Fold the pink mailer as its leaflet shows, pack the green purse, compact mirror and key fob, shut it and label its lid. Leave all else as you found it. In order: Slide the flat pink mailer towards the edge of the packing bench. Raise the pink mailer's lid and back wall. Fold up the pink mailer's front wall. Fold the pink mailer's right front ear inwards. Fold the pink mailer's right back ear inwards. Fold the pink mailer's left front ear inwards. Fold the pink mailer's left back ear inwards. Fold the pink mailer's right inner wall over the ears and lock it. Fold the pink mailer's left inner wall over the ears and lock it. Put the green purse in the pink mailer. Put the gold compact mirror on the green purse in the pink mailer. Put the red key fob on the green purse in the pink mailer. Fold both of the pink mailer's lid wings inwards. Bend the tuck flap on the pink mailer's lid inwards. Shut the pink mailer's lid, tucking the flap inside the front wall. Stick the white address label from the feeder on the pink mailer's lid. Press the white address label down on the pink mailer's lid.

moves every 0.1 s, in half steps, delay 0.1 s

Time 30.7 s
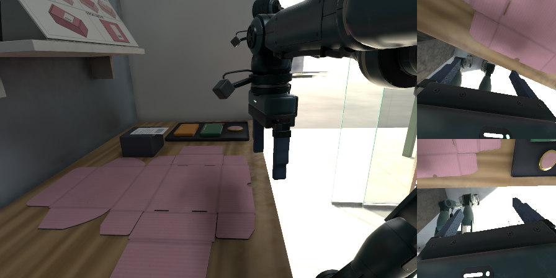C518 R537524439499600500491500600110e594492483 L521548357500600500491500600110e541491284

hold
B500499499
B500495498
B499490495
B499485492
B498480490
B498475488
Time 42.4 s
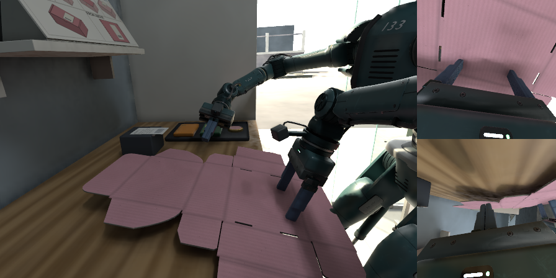C518 R488559431460551424592526469000e567514519 L533576365463593504511500599100e566504292

R451544498466526479500
R450550493476518486500
R467538495487510494500
hold
R499500502500502500500
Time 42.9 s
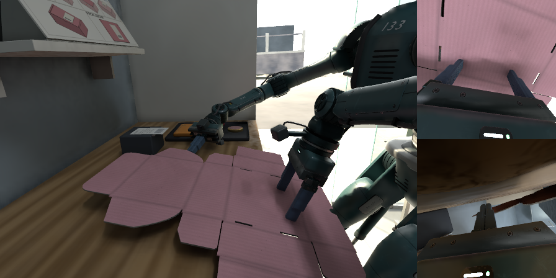C518 R477570431452537421585499448000e567531510 L533576365463593504511500599100e566504292

hold
hold
R493504478
R486506457
R482504440
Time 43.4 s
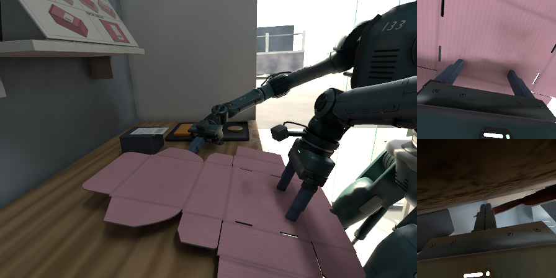C518 R476570429451537421585499447000e566531509 L533576365463593504511500599100e566504292

R480502441
R479500438
R477500437
R477498437 L500496500
R479498442 L496488499502500501500
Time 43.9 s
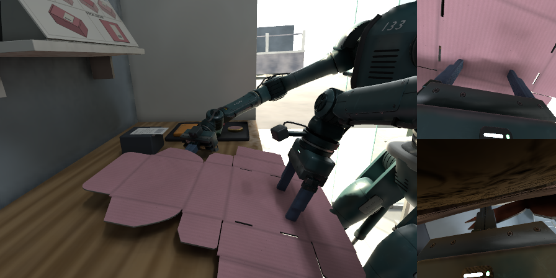C518 R471570413452537421585499448000e559531496 L533576365463593504511500599100e566504292

R487498462 L479476503503502514500
L459472507503504528500
L441480509505506542500
L437492508509506547500
L461508505507504533500
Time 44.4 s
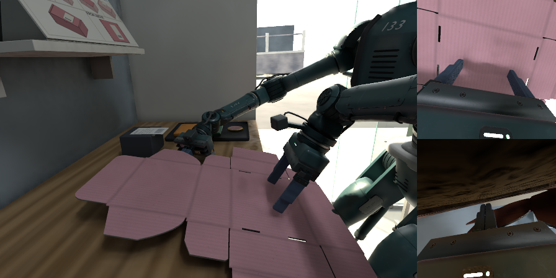C518 R468570405451538421585499447000e556531488 L525571366447584507514500599100e567504291

L486518503
L497522501
L500524500
hold
L501518498
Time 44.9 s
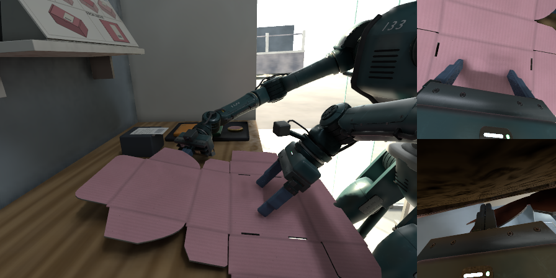C518 R469570405451538421585500447000e557531488 L520573367434575510515501599100e568508291

hold
hold
R498506499
R498510496
R497508483
R497502469
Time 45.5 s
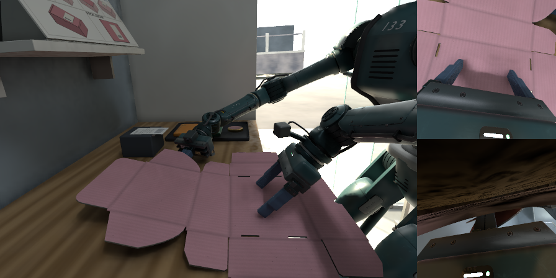C518 R468571405451537421585500447000e557532488 L520574367434574510515501599100e568508291

R496500459
R495498461501498503500
R499482473506486516500 L503516499
R503464488509474530500
R505452496510468538500
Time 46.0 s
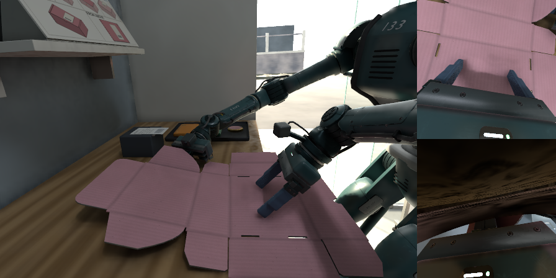C518 R468569398454536419588507453000e556533481 L520574367434574509515501599100e568508291

R506452499509468540500
R509452501512470539500
R516452498515470539500
R526450498518470538500 L503520499502502494500
R535450495520472538500
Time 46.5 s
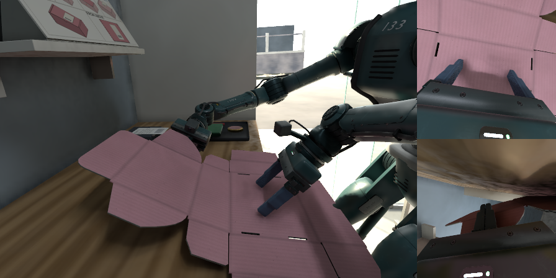C518 R471557397465530411589540479000e555531482 L520573367433574509515501599100e568508291

R542454495522472536500e496466538
R546458492521468533500e497460534
R551466493523466530500e493462524
R556470492524464526500
R561474488526460522500
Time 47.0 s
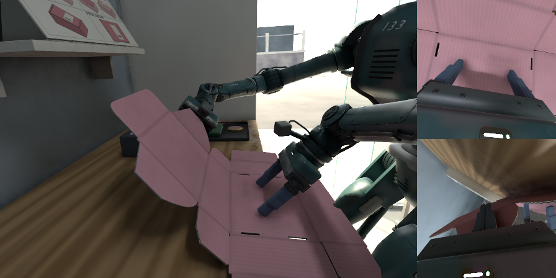C518 R482546397478538410572569512000e554523491 L520573367433574509515501599100e568508291

R564480483527458521500
R569494479529458522500
R576508476530460520500
R583520474534462518500
R586528473536464515500
